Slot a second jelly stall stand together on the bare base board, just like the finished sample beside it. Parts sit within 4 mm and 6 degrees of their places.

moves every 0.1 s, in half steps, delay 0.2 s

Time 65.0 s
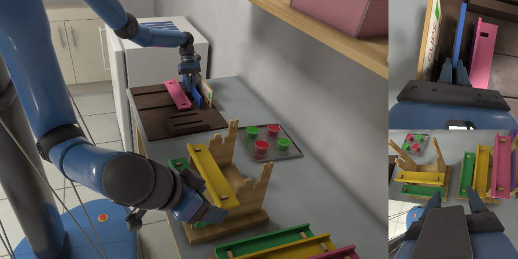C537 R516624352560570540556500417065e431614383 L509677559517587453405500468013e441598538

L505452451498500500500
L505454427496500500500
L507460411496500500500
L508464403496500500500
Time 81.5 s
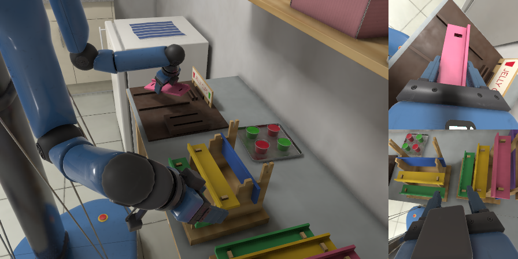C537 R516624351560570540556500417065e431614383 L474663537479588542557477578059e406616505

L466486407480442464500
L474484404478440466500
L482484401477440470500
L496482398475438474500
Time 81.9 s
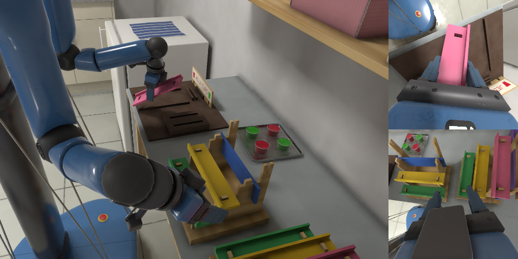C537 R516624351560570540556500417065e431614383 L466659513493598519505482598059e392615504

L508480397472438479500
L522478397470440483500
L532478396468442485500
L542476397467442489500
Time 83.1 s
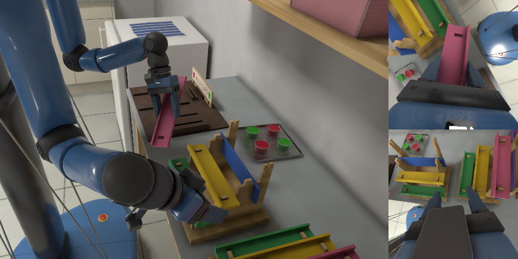C537 R516624351560570540556500417065e431614383 L491643453520590462410532531059e409615501

L574474422469466513500
L577476424471470515500
L579478424473472515500
L579482424475474515500
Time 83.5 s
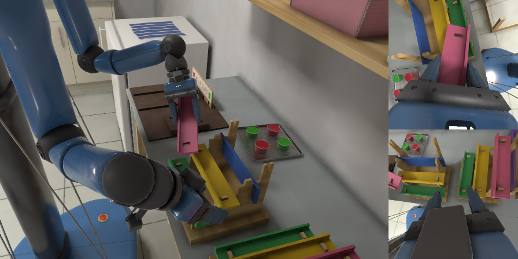C537 R516624351560570540556500417065e431614383 L510637433522581446403524496059e424612495

L577486424477476514500
L575490428477478514500
L571494432479480514500
L564504439481482512500
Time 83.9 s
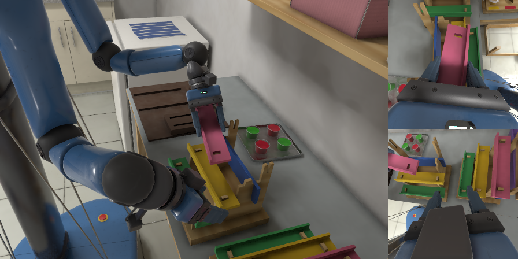C537 R516624351560570540556500417065e431614383 L524634419523575438403512479059e439606487

L555514448485484510500
L539524464489488507500
L524526477492492505500
L513522491
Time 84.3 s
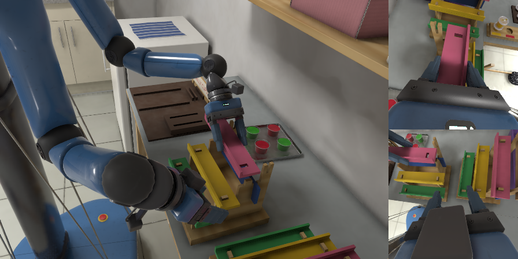C537 R516624351560570540556500417065e431614383 L536638407525569432406501467059e449598481

L506516497
hold
hold
hold
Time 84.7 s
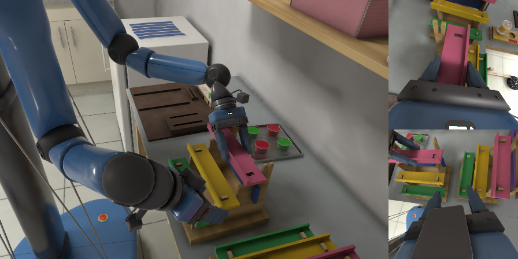C537 R516624351560570540556500417065e431614383 L538641406525568431406500466059e451597480

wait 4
L498502500
L498506498
L498508498
L500506498500500498500
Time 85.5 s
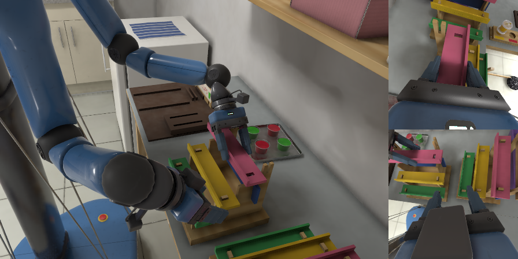C537 R516624351560570540556500417065e431614383 L538642406525568431406500466059e451597480

L500508498
L498510500
L498510500
L498510502
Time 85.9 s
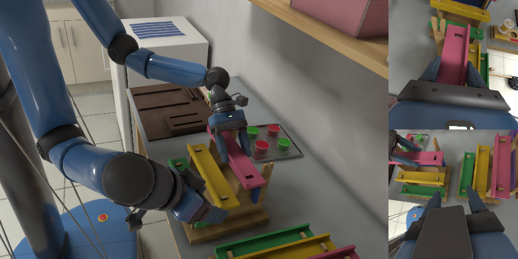C537 R516624351560570540556500417065e431614383 L537644406526568431406501466059e450597480

L498510502
L498510502
L498510504
L498510504
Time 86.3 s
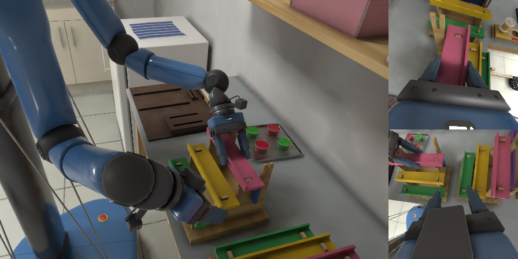C537 R516624351560570540556500417065e431614383 L537646406526568431406501465059e450597480

L498512504
L498516504
hold
L502500502500500500500
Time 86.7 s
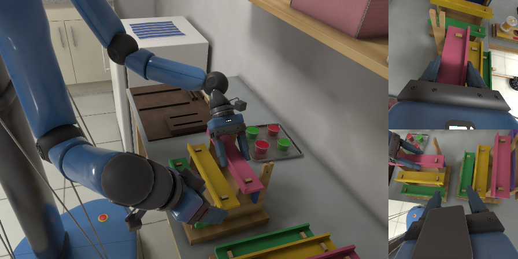C537 R515624351560569540556500417065e431614383 L537647406527567431406502466059e451597480

L500498502500500502500
hold
hold
hold
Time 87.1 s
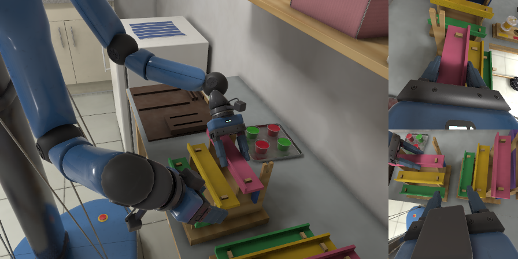C537 R516624351560570540556500417065e431614383 L537647406526568431406501465059e450597480

hold
L500498502502500500510
L498498502
L498496502500502502500
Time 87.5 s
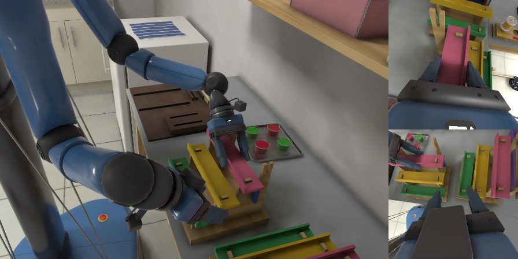C537 R516624351560570540556500417065e431614383 L537647406526568431406501465059e450597480

hold
hold
hold
hold
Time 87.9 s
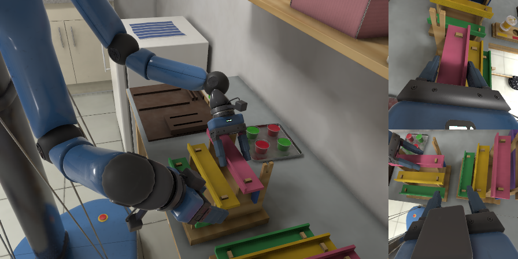C537 R516624351560570540556500417065e432614383 L537647406525568431406500466069e451597480

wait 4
L500500500
hold
hold
L497486506
L493470513
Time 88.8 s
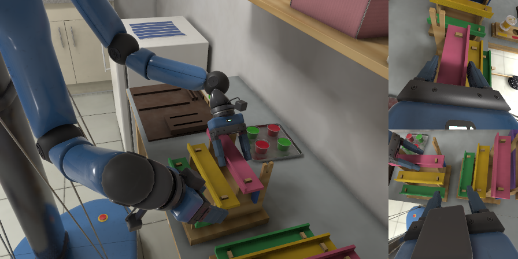C537 R516624351560570540556500417065e431614383 L537647406525568431406500466069e451597480

L492454523
L489442533
L489438547
L488444562502500500500
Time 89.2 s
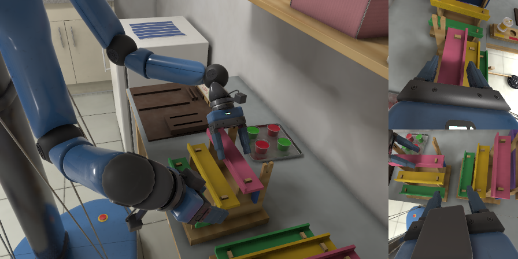C537 R516624351560570540556500417065e432614383 L536639410525568431406501466069e448600484

L490454575504500500500
L488466584504500500497
L489476592
L492484597504502500493
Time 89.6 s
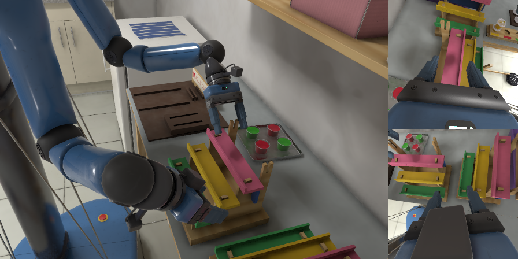C537 R516624351560570540556500417065e432614383 L533627425526570433406502466069e443604490

L492492599
L492496599504500500496
L490502602506500501500
L492504601504500502497
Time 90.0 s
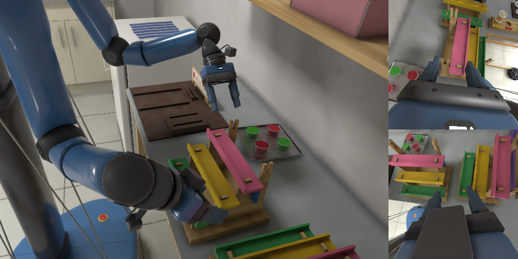C537 R516624351560570540556500417065e432614383 L531624449526571435406503466058e440607498

L492508601504500502500
L492512601504500500494
L492514601504502500500
L490516600504502502495
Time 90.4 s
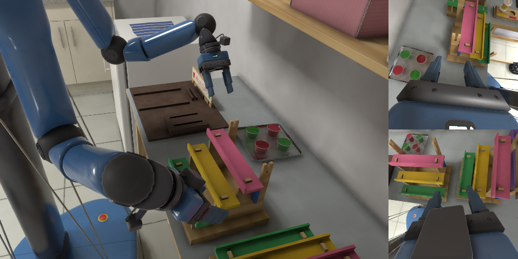C537 R516624351560570540556500417065e432614383 L529625469526573437406504466049e438608506

L490518600504500502500
L490518600504500502494
L490520598504500502500
L492520597504500502497
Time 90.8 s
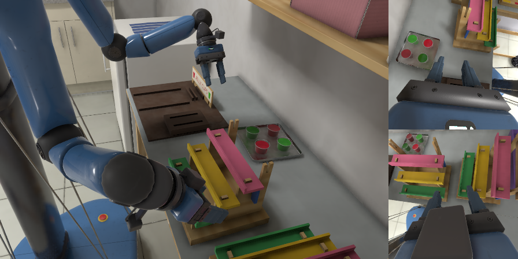C537 R516624351560570540556500417065e431614383 L527629492525575439406504467038e437608513

L492520599504500504500
L490520600
L490520598502500502500
L490518598502500502497
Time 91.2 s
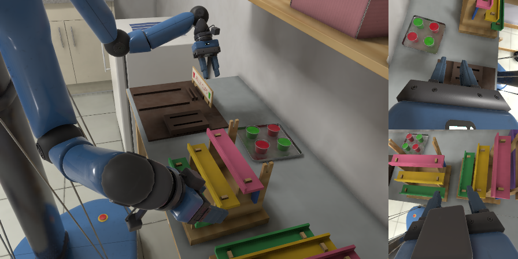C537 R516624351560570540556500417065e431614383 L524634514524577440406503467035e439606521

L490518600504500502500
L490518600504500504500
L492518597
L492516597502500502497
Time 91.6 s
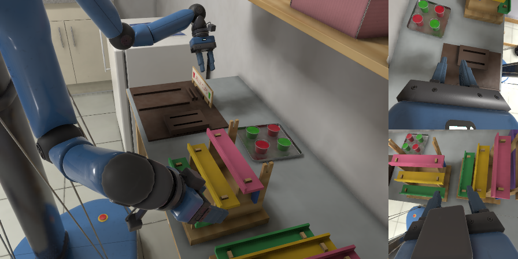C537 R516624351560570540556500417065e431614383 L522638536522578442406503467032e442601530

L492516597502500502500
L491514593502500502500
L492510577502500502500
L494508555502500502500
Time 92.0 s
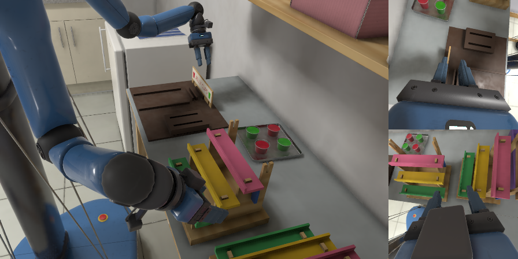C537 R516624351560570540556500417065e431614383 L520642558521579442405501467029e446593543

L497504528502500502500
hold
hold
hold
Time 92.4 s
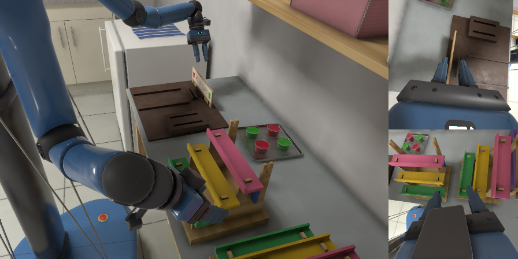C537 R516624352560570540556500417065e431614383 L519643568520579443405500468029e448588548

hold
hold
R500504500 L500504500
R500518500e500518500 L500518500e500518500
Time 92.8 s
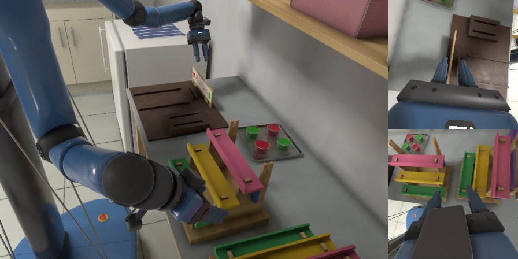C537 R516624351560570540556500417065e431614383 L519643568520580443405500468029e448589548

R500534500e500536500 L500534500e500536500
R500544500e500544500 L500544500e500544500
R500546500e498542502 L502546500e500542500
R500546500e498542502 L500546500e500540500
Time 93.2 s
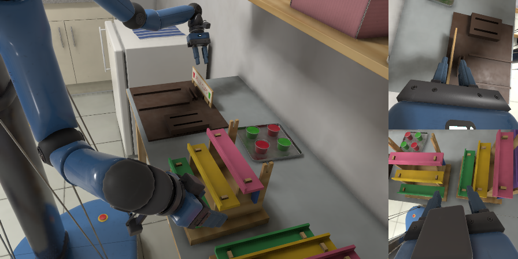C537 R516630351560570540556500417065e431620383 L519649568520580443405500468029e449595548

R500536500e500540500 L500536500e500542500
R498520500e502532498 L498520500e498534498
hold
hold
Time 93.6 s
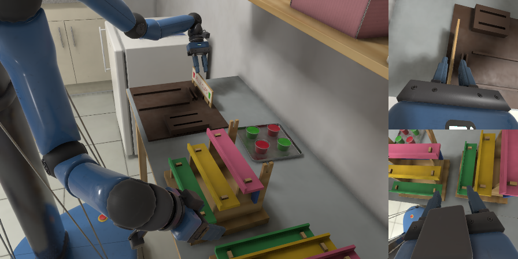C537 R516639352560570540556500417065e431629383 L519658568520580443405500468029e448603548

hold
L500500500
hold
L502506498
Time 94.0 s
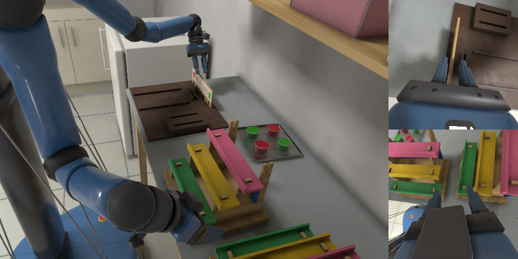C537 R516639351560570540556500417065e431629383 L519658568520580443405500468029e448603548

L503518494
L503530490
L505538485
L505540485
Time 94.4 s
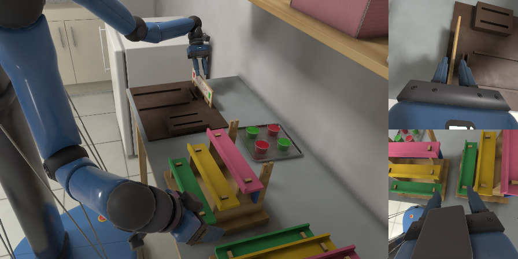C537 R516639351560570540556500417065e431629383 L519662567520580443405500468029e449603547

L505538487
L503532490
L503524492
L502514496
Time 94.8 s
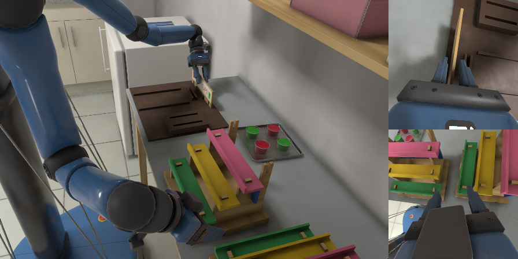C537 R516639351560570540556500417065e431629383 L520671563520580443405500468029e450603547

hold
L500500500
L500500500500500500471
hold
hold
